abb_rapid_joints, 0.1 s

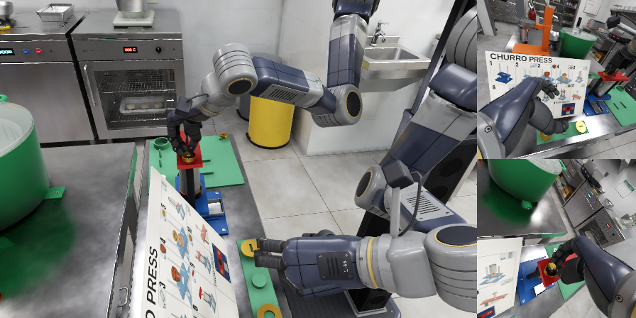R joints -60 51 38 71 -65 -94 59, 530 10 252, 0 0 -100, 70 -71 0, 0, tips 4 47 119, 23 56 124, 6 57 124, -10 43 56, -22 42 51. L joints 0 15 61 106 49 -114 -15, 386 285 252, 7 -74 -67, -100 -9 0, 59, tips 15 -9 124, 23 -84 125, 6 -84 125, -10 -41 66, -21 -39 60. Torso joints 675. Base. Camera 532 580 643, -17 -79 -59, -98 18 4
T_ROB_R: MoveAbsJ [-60.2,50.9,37.8,70.5,-64.5,-94.1,59.1], vmax, fine, tool0;
T_ROB_R: g_MoveTo 0.0;
T_ROB_R: Set_thumb [4.1,47.3,118.9];
T_ROB_R: Set_index [23.3,56.0,124.1];
T_ROB_R: Set_middle [5.7,56.5,123.9];
T_ROB_R: Set_ring [-10.1,42.7,55.9];
T_ROB_R: Set_little [-21.7,41.7,51.1];
T_ROB_L: MoveAbsJ [-0.5,15.3,61.1,106.4,49.2,-114.1,-15.2], vmax, fine, tool0;
T_ROB_L: g_MoveTo 59.5;
T_ROB_L: Set_thumb [14.6,-9.3,124.3];
T_ROB_L: Set_index [23.3,-83.8,125.1];
T_ROB_L: Set_middle [6.2,-83.7,125.3];
T_ROB_L: Set_ring [-9.9,-40.6,65.6];
T_ROB_L: Set_little [-21.5,-38.6,59.5];
Set_torso [674.8];
Set_base [0.0,0.0,0.0];

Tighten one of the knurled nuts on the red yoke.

T_ROB_R: MoveAbsJ [-58.5,56.0,37.5,60.6,-69.7,-99.5,73.8], vmax, fine, tool0;
T_ROB_R: Set_thumb [16.3,53.6,117.1];
T_ROB_R: Set_index [22.2,49.0,121.3];
T_ROB_R: Set_middle [5.7,47.6,120.9];
T_ROB_R: Set_ring [-10.1,43.3,55.6];
T_ROB_R: Set_little [-21.4,41.7,51.2];
T_ROB_L: MoveAbsJ [-0.1,15.6,61.1,106.0,48.9,-114.3,-15.5], vmax, fine, tool0;
T_ROB_L: g_MoveTo 59.2;
T_ROB_L: Set_thumb [14.7,-8.5,124.3];
T_ROB_L: Set_index [23.3,-83.9,125.1];
T_ROB_L: Set_middle [6.2,-84.5,125.1];
T_ROB_L: Set_ring [-9.9,-40.7,65.1];
T_ROB_L: Set_little [-21.3,-38.6,59.6];
Set_base [-0.1,0.0,0.0];
